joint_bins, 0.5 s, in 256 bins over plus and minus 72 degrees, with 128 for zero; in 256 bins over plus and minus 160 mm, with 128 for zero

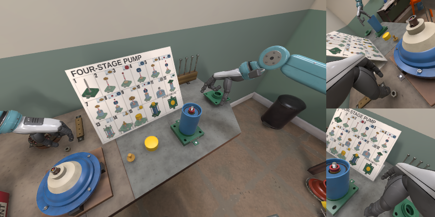R joints 86 70 -71 98 103 -57 3, 538 -301 141, -14 31 -94, 91 42 0, 60, tips 16 -4 125, 15 98 126, 6 44 74. L joints 94 72 -92 102 115 -56 -53, 479 299 72, 0 0 -100, -30 95 0, 18, tips 15 -24 124, 16 -71 125, 6 -43 74. Torso joints 227. Base. Camera 181 -16 482, 68 -14 -72, -20 -98 0

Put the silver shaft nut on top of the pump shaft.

128 128 128 128 128 128 128 157 128 128 128 128 128 128 128 128 128 125 127 129 120 131 127 120 49 128 128 128 128 128 128 128 128 128 128 128 128 128
